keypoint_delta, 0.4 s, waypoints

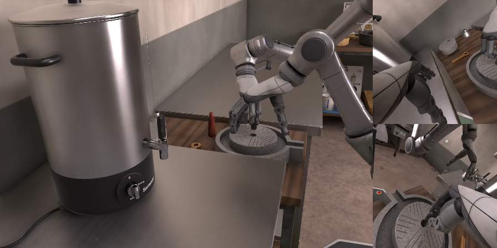R 200 458 996, 2 99 -12, -4 -12 -99, 11, tips 16 36 133, 25 65 136, 6 62 134, -11 59 132. L 169 367 749, 0 100 0, 96 0 -28, 104, tips 9 10 133, 25 -112 135, 6 -113 135, -11 -113 131. Base. Camera 1366, -2 42 91, 100 5 0

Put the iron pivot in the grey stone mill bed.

R498506499501500490502503513t500516495i498487496m500498499r500501500 L500500500500500500500500500 B500500500
